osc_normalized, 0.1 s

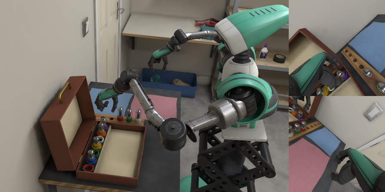R 426 -252 179, -1 0 -100, 99 14 -1, 36, tips 15 21 124, 24 72 125, 6 72 125, -10 40 66, -22 39 60. L 604 120 130, 0 0 -100, -100 6 0, 36, tips 15 -21 124, 24 -72 125, 6 -72 126, -10 -40 66, -22 -39 59. Base. Camera 273 1226 931, 12 -84 -53, -98 -19 6

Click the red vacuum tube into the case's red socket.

[0.000, 0.000, 0.000, 0.000, 0.000, 0.000, 0.24, 0.000, 0.000, 0.000, 0.000, 0.000, 0.000, 0.000, 0.000, 0.000, 0.000, 0.000, 0.000, 0.000, 0.000, 0.000, -0.038, -0.066, -0.008, 0.004, 0.000, -0.099, 0.24, 0.000, 0.000, 0.000, 0.000, 0.000, 0.000, 0.000, 0.000, 0.000, 0.000, 0.000, 0.000, 0.000, 0.000, 0.000, 0.000, 0.000, 0.000]
